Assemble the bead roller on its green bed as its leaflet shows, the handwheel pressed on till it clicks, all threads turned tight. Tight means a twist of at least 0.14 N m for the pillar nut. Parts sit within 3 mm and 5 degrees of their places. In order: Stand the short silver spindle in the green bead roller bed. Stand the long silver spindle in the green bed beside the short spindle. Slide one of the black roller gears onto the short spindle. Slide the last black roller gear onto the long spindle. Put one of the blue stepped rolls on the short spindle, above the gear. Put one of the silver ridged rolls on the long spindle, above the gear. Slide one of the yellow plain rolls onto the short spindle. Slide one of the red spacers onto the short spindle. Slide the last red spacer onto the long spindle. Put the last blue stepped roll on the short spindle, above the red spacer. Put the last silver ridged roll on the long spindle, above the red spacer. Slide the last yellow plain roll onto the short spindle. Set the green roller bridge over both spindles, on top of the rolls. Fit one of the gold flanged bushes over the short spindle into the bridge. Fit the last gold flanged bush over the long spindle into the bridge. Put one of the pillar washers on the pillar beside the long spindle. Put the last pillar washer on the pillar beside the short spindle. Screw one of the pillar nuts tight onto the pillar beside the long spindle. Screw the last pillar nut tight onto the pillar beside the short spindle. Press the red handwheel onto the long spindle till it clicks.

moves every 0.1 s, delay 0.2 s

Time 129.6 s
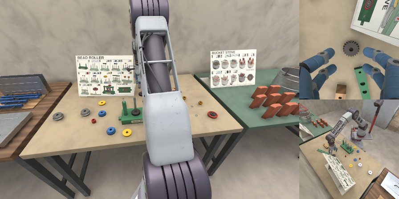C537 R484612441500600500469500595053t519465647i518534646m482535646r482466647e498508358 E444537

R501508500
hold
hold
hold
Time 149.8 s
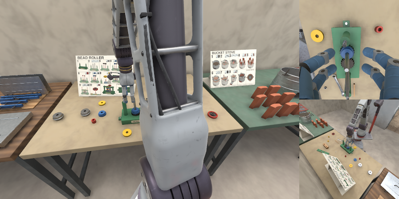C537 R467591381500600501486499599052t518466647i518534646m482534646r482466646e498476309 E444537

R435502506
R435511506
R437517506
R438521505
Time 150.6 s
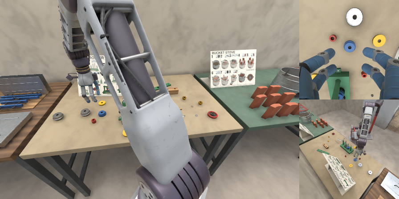C537 R414600386501600500486500599052t518466647i518534646m482534646r482466646e469491325 E444537

R461530504
R475524502
R487517501
R496508500
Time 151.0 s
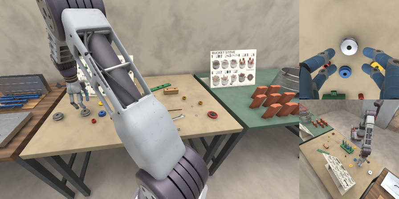C537 R397613388501600500486500599052t518466647i518534646m482534646r482466646e456503331 E445537

R499503500
hold
hold
R504504500
R506510499
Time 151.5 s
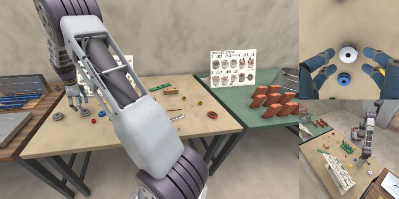C537 R396615388500600500486500599052t518466647i518534646m482534646r482466646e455504331 E444537

R505518499
R502522499500499500500
R501522500
R501516500
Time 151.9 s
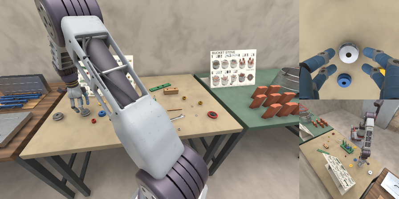C537 R398620387500600500486500599052t518466647i518534646m482534646r482466646e454506333 E444537

R500508500
R500503500
hold
R500500500
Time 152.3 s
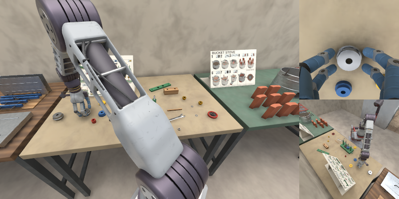C537 R398626387500600500485500599052t518466647i518534646m482534646r482466646e453507334 E444537

Rt500502500i500499500m500499500r500501500
Rt500505500i500495500m500495500r500505500
hold
Rt500505500m500495500
Rt500505500i500496500m500495500r500505500
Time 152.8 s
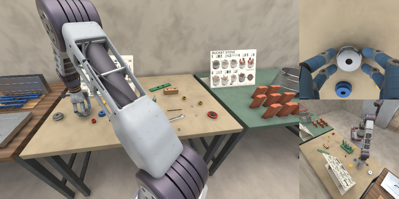C537 R398626387500600500485500599045t518470647i518531646m482531646r482469646e453507334 E444537

Rt500505500i500496500m500495500
Rt500505500i500496500m500495500r500504500
Rt500505500i500496500m500495500r500504500
Rt501500500i500496500m500495500r500504500
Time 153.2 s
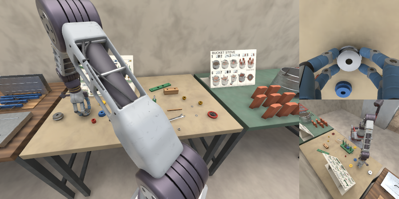C537 R398626387500600500485500599036t518475647i518527646m482526647r482473646e453507334 E444537

Ri500496501m500500499r500504501
Rt500506498i500494498m500493498r500507498
Rt500516495i500482494m500480493r500519493
Rt500523491i500470487m500469487r500531487
Rt500523490i500467485m500466485r500533485
R500499500
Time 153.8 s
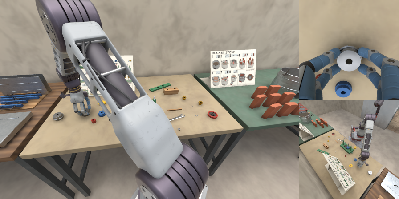C537 R398626387500600500485500599031t519478646i518525647m482525646r482475647e453507334 E444537

R500494500
R502486500
R508473500
R517464500
R531457499
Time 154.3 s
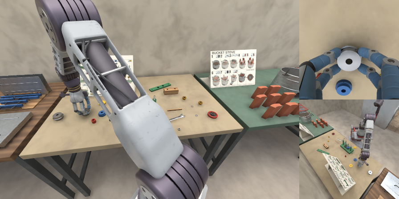C537 R399622387500600500485500599031t519478646i518525647m482525647r482475647e456504332 E444537

R543458498
R551461498
R555467498
R557469498
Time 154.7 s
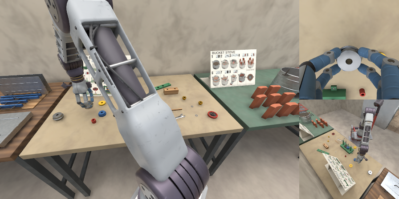C537 R413606387500600500485500599031t519478646i518525647m482525647r482475647e469491326 E444537

R557471497
R558473498
R559475498
R559476498
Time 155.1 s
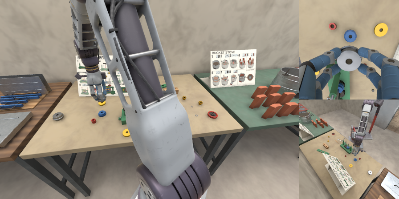C537 R437593385499600500485500599031t519478646i518525647m482525647r482475647e485481317 E444537

R559477497
R560479497
R561481498
R562483498
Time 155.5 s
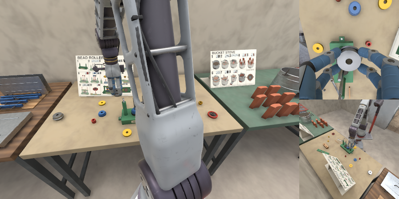C537 R462584384499600500485500599031t519478646i518525647m482525647r482475647e499475308 E444537

R561486498
R555490498
R546495498499501499500
R532500499
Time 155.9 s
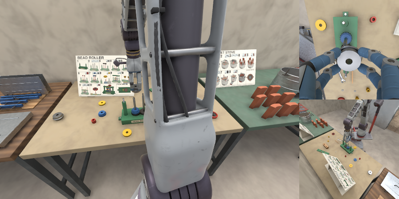C537 R487578383499600500485499599031t519478646i518525647m482525647r482475647e507472300 E444537

R518505500500500499500
R507504501
hold
R500499500
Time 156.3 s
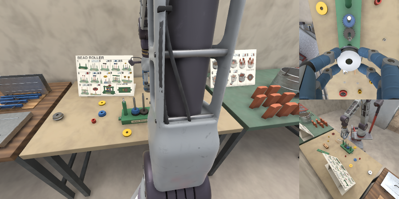C537 R499578383500600500486500599031t519478646i518525647m482525647r482475647e509472299 E444537

hold
R499499500
R494499500
R488500499
R481502498
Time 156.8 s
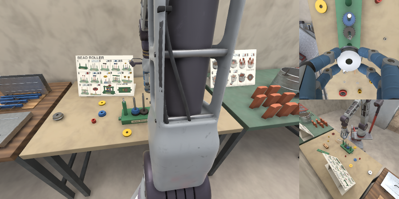C537 R499579383500600500486500599031t519478646i518525647m482525647r482475647e509472299 E444537

R477504498
R483507499
R493510500
R500514500
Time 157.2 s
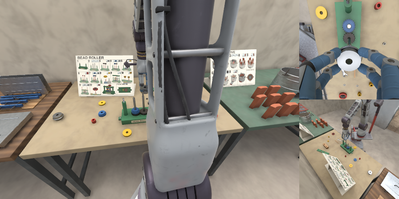C537 R491580382500600500486500599031t519478646i518525647m482525647r482475647e507473301 E444537

R502518499
R503523499
R504528499
R503532500
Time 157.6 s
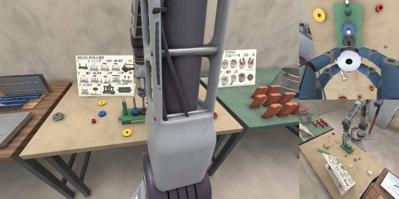C537 R490587382500600500486500599031t519478646i518525647m482525647r482475647e506474305 E444537

R501534500
R500534500
R500532499
R500525500
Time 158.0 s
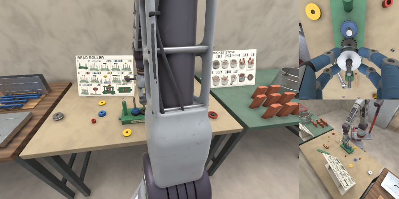C537 R491601382500600500486500599031t520478646i518525647m482525647r482475647e505476313 E444537

R500516500
R500507500
hold
hold
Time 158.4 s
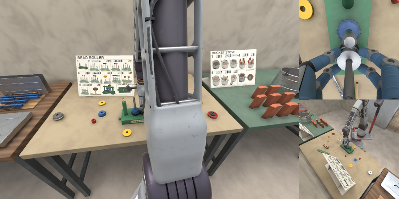C537 R491611382500600500486500599031t520478646i518525647m482525647r482475647e503479319 E444537

hold
R500500500t499516495i500472490m500477492r500529490
Rt499503501i500488498m500487498r500513498
Rt499476506i500518505m500517505r500482505
Rt499459504i500542502m500540502r500458502
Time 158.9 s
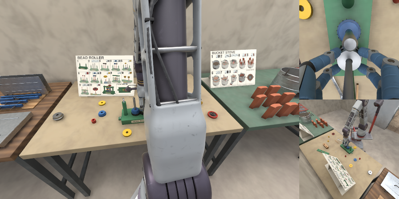C537 R491612382500600500486500599031t519478646i518525647m482525647r482475647e503479319 E444537

Rt499456499i500542500m500549498r500460500
Rt500471495i500531495m500536495r500468495
Rt500485496i500517495r500483495
Rt500492498r500489497
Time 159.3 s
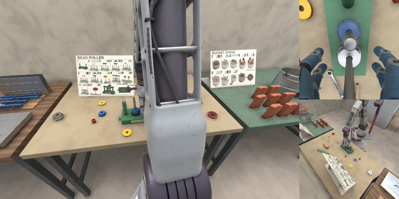C537 R491611382500600500486500599114t518434649i518564649m482568648r482437650e503479319 E444537

hold
Rt500497499
R500498500t500509500i500497500m500497500r500503500
R500492500t500513500i500493500m500494500r500507500
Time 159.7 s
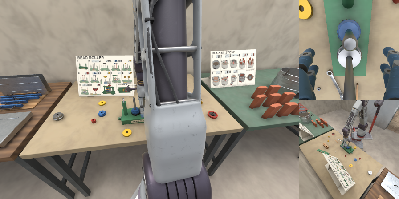C537 R491611382500600500486500599126t518425647i518573646m482573647r482426647e503479319 E444537

R500482500t500512500i500490500m500491500r500510500
R499470501t500509500i500489500m500490500r500511500
R494460502t500506500i500489500m500489500r500511500
R486452505t500505500i500489500m500489500r500511500
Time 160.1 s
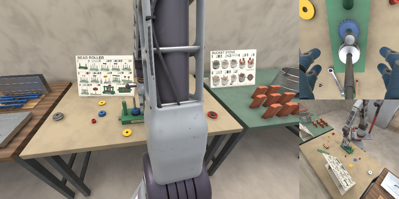C537 R491604382500600500486500599107t518439647i518563647m482564647r482436647e504477314 E444537

R475454510t500504500i500489500m500489500r500511500
R463466516t500505500i500489500m500489500r500511500
R453482520t500506499i500489497m500489498r500511498
R447498522t500507499i500488492m500489494r500511493
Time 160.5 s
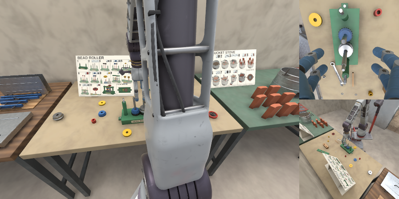C537 R481586386500600500486500599088t518446647i518550647m482551647r482449647e503475308 E444537

R445511523t500508500i500488489m500489490r500511490
R446520523t500508498i500491489m500489487r500511487
R447525522t500509494i500496493m500496493r500504493
R449529521t500508490i500497494m500496493r500504493
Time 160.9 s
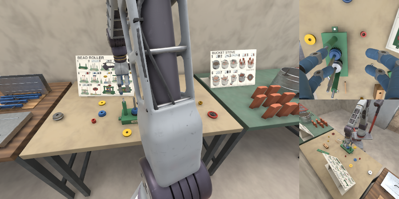C537 R459589395501600500486501599063t518455646i518535636m482536637r482464637e492481320 E444537

R450531521t500508489
R452533521t500504494i500499498
R453535520t500503496
R454536519t500502496
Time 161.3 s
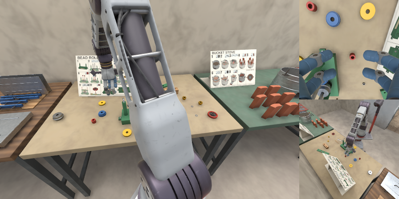C537 R438602404501600499486501599050t518465635i518532631m482532631r482468630e479492334 E444537

R456535518t500503499i500496499m500496499r500504499
R462532516t500499502i500501500m500501500r500500501
R470526512t500501499i500500499m500500501r500500501
R481517508i500502500m500502500r500498500
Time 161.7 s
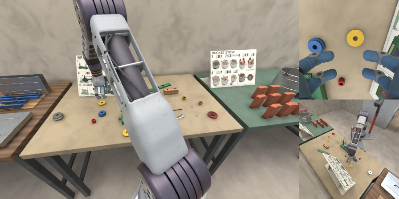C537 R419616412501600499486501599047t518467633i518530630m482530630r482470630e466507344 E444537

R489510505m500501500r500499500
hold
hold
hold
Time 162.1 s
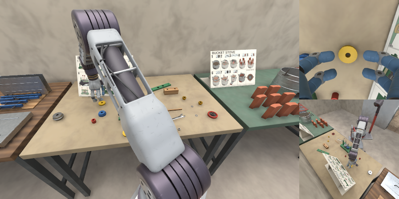C537 R414622414500600500486500599047t518468631i518532630m482532631r482468631e462513347 E444537

R500500500
hold
R501503499
R503508498
R504514498
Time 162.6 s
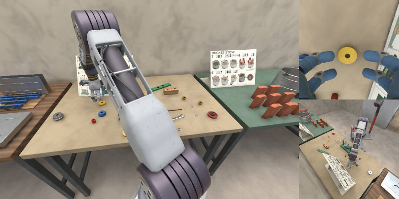C537 R414622414500600500486500599047t518468631i518532630m482532631r482468631e462513347 E444537

R503520499
R502521499
R501518500
R500513500
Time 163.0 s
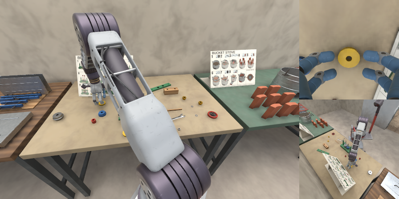C537 R415629414500600500486500599047t518468631i518532630m482532631r482468631e461515349 E444537

R500511500
R500506500
R500503500
hold
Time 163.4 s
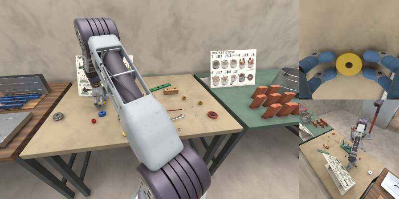C537 R415634414500600500486500599047t518468631i518532630m482532630r482468631e460518350 E444537

hold
Rt500502500i500497500m500497500r500503500
Rt500504500i500495500m500495500r500505500
hold
Rt500504500i500495500m500495500r500505500
Rt500505500i500495500m500495500r500505500
Rm500495500r500505500
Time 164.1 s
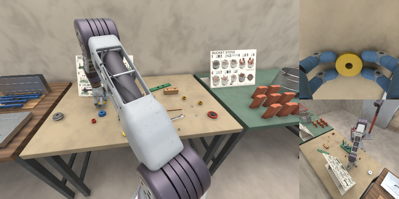C537 R415634414500600500486500599040t518472631i518528630m482528630r482472630e460518350 E444537

Ri500495500m500495500r500505500
Rt500502500i500495500m500500501r500499500
Rt500500499i500497499m500496499r500504499
Rt500503497i500493496m500492496r500509496
Rt500505497i500490495m500489495r500512495
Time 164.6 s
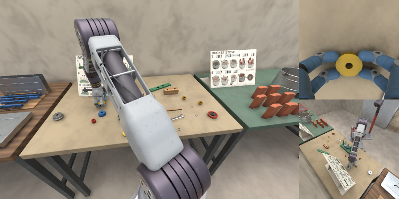C537 R415634414500600500486500599031t518475630i518523630m482523630r482475630e460518350 E444537

Rt500504498i500492496m500492496r500510496
R500498500i500492497
R500492500
R503482498m500491497r500511496
R510471495m500491496
R521462490t500505498i500491496m500490496r500512495
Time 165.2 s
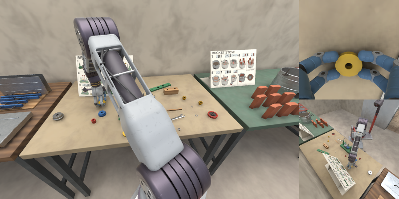C537 R416631413500600500486500599031t518475630i518523630m482523630r482475630e461516349 E444537

R532458484t500506497i500489495m500489495r500513494
R541457480m500488495r500514494
R545460477
R547463476
